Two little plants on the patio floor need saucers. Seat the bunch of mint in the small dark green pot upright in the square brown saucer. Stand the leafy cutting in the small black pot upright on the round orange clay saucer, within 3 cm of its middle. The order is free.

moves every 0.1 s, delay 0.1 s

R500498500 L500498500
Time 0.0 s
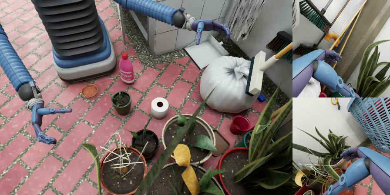C555 R409671338595513473472500404116t515473639i523611642m506611642r489611637e299624467 L573636427512503401404526489116t515527639i523389642m506389642r489389637e443633542

Lt500501499i500498499
Lt500507496i500491495m500495497r500498499
L499498501t500515491i500487491m500489493r500490495
Lt500517488i500486489m500486490r500487491
Lt500515488i500485488m500485489r500485489
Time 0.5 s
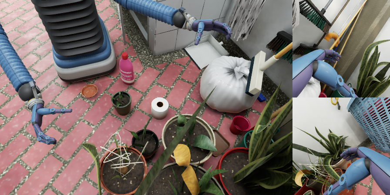C555 R409671338595513473472501404116t515473639i523611642m506611642r489611637e299624467 L573636427512503401404526489116t515535634i523381637m506384639r489385636e443633542

Lt500508492i500489492m500489492r500485488
Lm500491494
Lm500495496
hold
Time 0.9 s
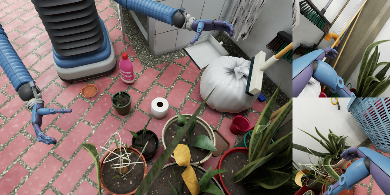C555 R409671338595513473472500404116t515473639i523611642m506611642r489611637e299624467 L573636427512503401404526489116t515549622i523366626m506368627r489366622e443633542

R499502502 L500502501e500503498
R499511503e498510498 L499510502e500510500
R499522503501500500500e497519498 L499520502501500500500e499519501
R499527502e497524497 L499526502e499524499
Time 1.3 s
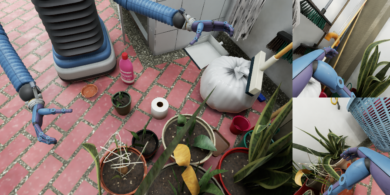C555 R409674338595513473472500404116t515473639i523611642m506611642r489611637e298626467 L573638427512503401404526489116t515549622i523366625m506365625r489365620e443635542

R499527501e497524496 L500527501e498525495
R499521500e497524496 L500521500e499524497
R500517500e498524497 L500517500e501524499
R501513498e498524498 L500513500e502524502
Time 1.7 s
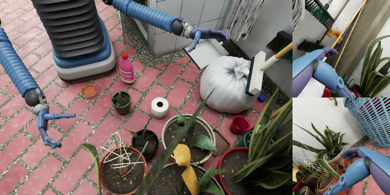C555 R409686339595514473472501404116t515473639i523611642m506611642r489611637e297636466 L573650427512504401404526489116t515549622i523366625m506365625r489365620e443645542

R501506497499500500500e498525499 L500506498499500500500e505523505
R501497497e498514499 L500498497e505514503
Le502504499
hold
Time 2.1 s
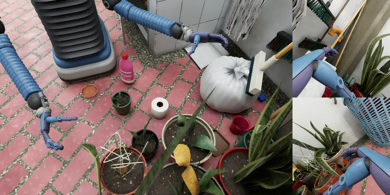C555 R409690338595514473473501404116t515473639i523611642m506611642r489611637e295646467 L573655427512504401404526489116t515549622i523366625m506365625r489365620e444654545

hold
hold
L496505497500503499500i500501501m500501501r500501501
L490512493500506498500t500497504i500504504m500504504r500504504e503500498
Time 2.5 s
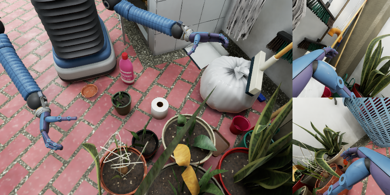C555 R409689338595513473472501404116t515473639i523611642m506611642r489611637e295645466 L573654427512503401404526489116t515549622i523366625m506365625r489365620e444654544

L482521487501511498500t500494507i500507507m500508507r500507506e506499499
L477528482502514497500t500491509i500510508m500510508r500510508e510499499
L473533479502517497500t500490508i500511508m500511508r500511508
L470537478502519497500t500490506i500511507m500510507r500511507
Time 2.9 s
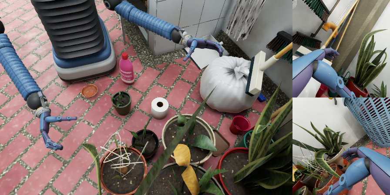C555 R409689338595513473472501404116t515473639i523611642m506611642r489611637e296645466 L567661422501504400404529500116t515545628i523371631m506371630r489370626e446653543

L469537478502519498500t500491505i500506504m500505504r500505503
L468537478503519498500i500505503m500505503r500505503
L468536478504519498500t500503498i500503501m500501500
L467536480505519498500t500490504i500512503m500508502
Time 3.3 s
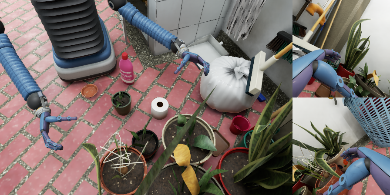C555 R409689338595513473472501404116t515473639i523611642m506611642r489611637e296645466 L551679412472508404410532529116t515531637i523383639m506382639r489382633e454653541

L465536483506519498500t500499500i500501500m500502501e528495496
L463534485506519498500e527495496
L461533488508518497500
L458532491509518497500m500499500
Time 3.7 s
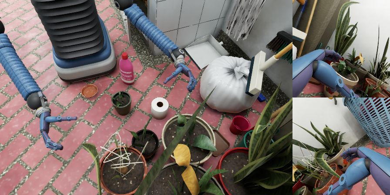C555 R409689338595513473472501404116t515473639i523611642m506611642r489611637e296645466 L535695404447515416422531554116t515529637i523387640m506386640r490384635e464651539

L457530494510517496500i500499500
L457529496510516496500
L455528499510516495500
L454527501510516494500
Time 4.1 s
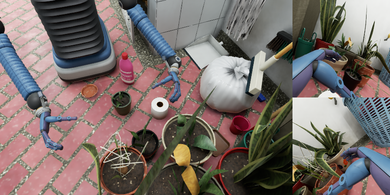C555 R409689338595513473472501404116t515473639i523611642m506611642r489611637e296645466 L516710402430528434440526575116t515531636i523385640m506385640r490384635e470650538

L453526502509517494500e511497499
L454525503509516494500e511497497
L456523503508515494500
L461520502506514494500
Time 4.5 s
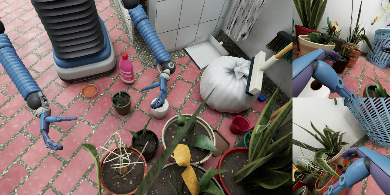C555 R409689338595513473472501404116t515473639i523611642m506611642r489611637e296645466 L496722404420542457461519590116t515531636i523385640m506385640r490384635e474649538

L470515502505511495500
L480510502503507497500
L491504501
L497500500501501500500
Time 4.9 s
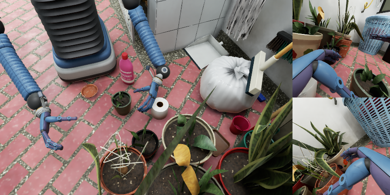C555 R409689338595513473473501404116t515473639i523611642m506611642r489611637e296645466 L483730406417550473477514596116t515531636i523385640m506385640r490384635e474649536

hold
hold
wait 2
L500497500
L500496500
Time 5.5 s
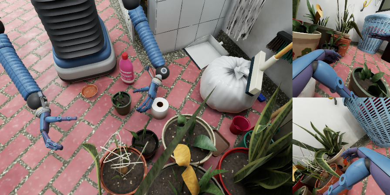C555 R409689338595513473472501404116t515473639i523611642m506611642r489611637e295645466 L482731406417550475478513597116t515531636i523385640m506385640r490384635e475649535

hold
hold
hold
L495502501500502499500t500502499i500498499m500498499r500498499
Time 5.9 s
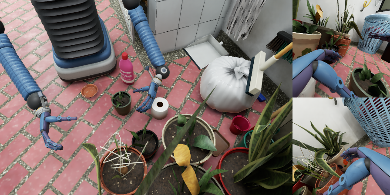C555 R409689338595513473472501404116t515473639i523611642m506611642r489611637e296645466 L482730406417550475478513597116t515531636i523385640m506385640r490384635e475649536

L488507502501503499500
L480514503502506499500
L475520504502508499500
L472523504502509499500
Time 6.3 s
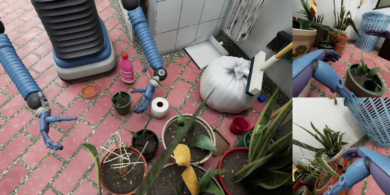C555 R409689338595513473472501404116t515473639i523611642m506611642r489611637e296645466 L476735407416551481485511598116t515533635i523383639m506383639r489382634e474649534

L471523505502509499500
L475518503502507499500
L481514503502505499500
L486511503501504499500
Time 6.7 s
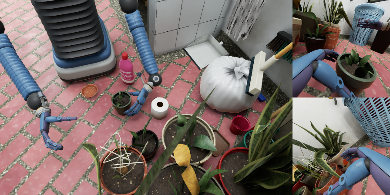C555 R409689338595513473473501404116t515473639i523611642m506611642r489611637e296645466 L465745409415552492496509600116t515533635i523383639m506383639r489382634e472648526

L490507502501503499500
L494503501
hold
hold
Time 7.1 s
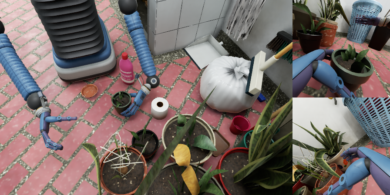C555 R409689338595513473472501404116t515473639i523611642m506611642r489611637e296645466 L461748410415553495499507600116t515533635i523383639m506383639r489382634e471648523

hold
Lt500497502i500504502m500504502r500503502
Lt500494504i500508503m500507503r500507503
Lt500491505i500510503m500510503r500510503
Lt500490504i500510501m500510501r500511501
Lt500490502i500510500m500511500r500510500
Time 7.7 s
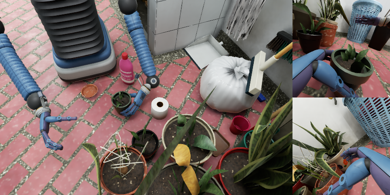C555 R409689338595513473472501404116t515473639i523611642m506611642r489611637e295645466 L461748410415553495499507600116t515527639i523391642m506390642r490389637e471648523

Lt500491501i500510500m500511500r500510500
Lt500497501i500506500m500510500r500506500
Lt500499500i500502500m500501500r500506500
Lt500488503i500506501m500502500
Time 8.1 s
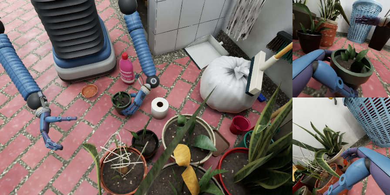C555 R409689338595513473472501404116t515473639i523611642m506611642r489611637e295645466 L461748410415553495499507600101t515518641i523401642m506402642r490402637e470648523

Lt501475504i499512501m500504500
Lt501469503i499517500m500508499
Lt500471503r500505500
L501494499i499518500m500509499
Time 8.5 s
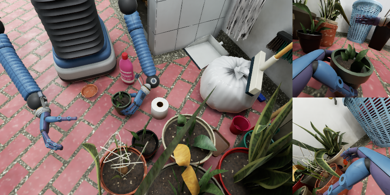C555 R409689338595513473472501404116t515473639i523611642m506611642r489611637e295645466 L461748410415553495499507600099t515515642i523401642m506401642r490404637e471648523

L502487499499499500500t501474503m500510500
L507478497499497500500
L514469493500493500500t505473503e506501522
L524462490500489500500e508500525
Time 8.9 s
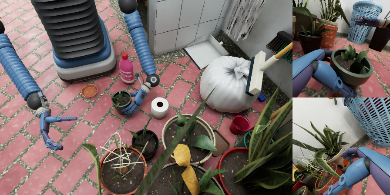C555 R409689338595513473473501404116t515473639i523611642m506611642r489611637e295645466 L462744410416553494497508600098t512514642i523401642m506401642r489405637e471649527

L531459487499486500500e506500524
L534460484499484501500e503501519
L536462482500483501500e503501514
L537464481500482501500e503500511
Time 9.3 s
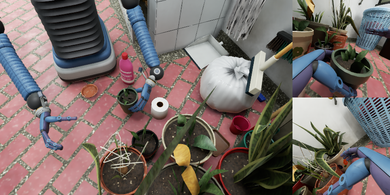C555 R409689338595513473472501404116t515473639i523611642m506611642r489611637e295645466 L472731404418554480482508598098t514514642i523401642m506401642r489405637e473649538

L538464480499482500500e503499508
L537466481499482500500e504499505
L537466481500482500500t505473503r500505501
L538466481500482500500
